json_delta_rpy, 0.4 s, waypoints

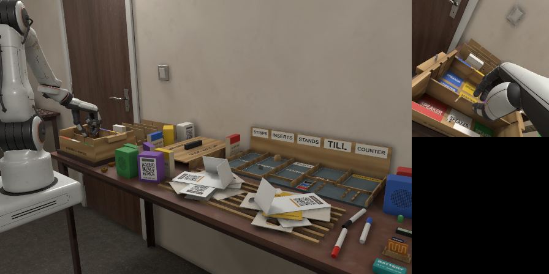R 465 312 116, 12 1 -99, 99 -4 12, 14, tips 21 49 177, 34 84 178, 8 84 178, -14 56 90, -30 56 83. Base. Camera -315 -1089 470, 74 63 -25, 64 -77 -2

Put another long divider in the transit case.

{"arm": {"position": {"x": 41.7, "y": 2.1, "z": 26.6}, "grip": 0.12, "thumb": {"thumb_x": 0.1, "thumb_y": -0.3, "thumb_z": 0.0}, "index": {"index_x": -0.5, "index_y": 1.6, "index_z": 0.5}, "middle": {"middle_x": 0.0, "middle_y": 1.5, "middle_z": 0.0}, "ring": {"ring_x": 0.0, "ring_y": 0.9, "ring_z": 3.2}, "little": {"little_x": 0.6, "little_y": -0.3, "little_z": 1.8}}, "base": {"forward": 0.0, "left": -0.2, "turn_left": 0.0}}
